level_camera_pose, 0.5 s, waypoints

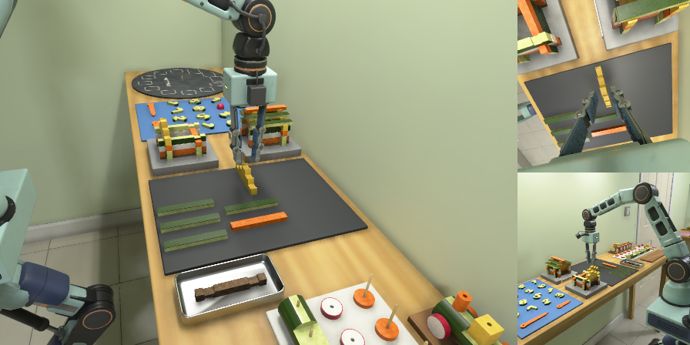R -8 364 669, 0 100 0, 93 1 36, 30. Base. Camera 448, 3 53 85, 100 -5 0
R498591417500600500593501536030 B500500500

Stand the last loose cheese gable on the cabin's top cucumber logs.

R498600417500600499594500535030
